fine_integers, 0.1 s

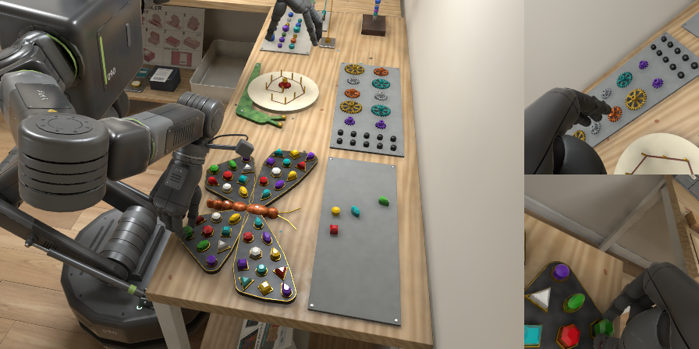R 333 -287 813, 0 0 -100, -26 -97 0, 6, tips 15 31 125, 16 60 126, 7 44 66, -9 41 59, -22 41 53. L 448 231 961, 0 0 -100, -100 0 0, 96, tips 15 12 123, 21 -106 124, 4 -106 125, -13 -107 122, -28 -104 102. Base. Camera 583 -776 1467, -15 71 -69, 98 20 0
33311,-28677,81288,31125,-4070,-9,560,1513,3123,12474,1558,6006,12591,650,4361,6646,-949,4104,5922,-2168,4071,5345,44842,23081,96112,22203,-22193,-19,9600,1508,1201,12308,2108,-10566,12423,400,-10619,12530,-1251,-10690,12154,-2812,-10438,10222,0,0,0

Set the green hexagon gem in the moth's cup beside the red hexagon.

33306,-28782,81004,31106,-4202,-25,0,1583,3849,12298,1651,5311,12372,641,4354,6625,-956,4068,5982,-2141,4059,5396,44878,23061,96106,22204,-22193,-13,9600,1508,1201,12308,2108,-10566,12423,400,-10620,12530,-1251,-10690,12154,-2812,-10438,10222,-4,-7,4
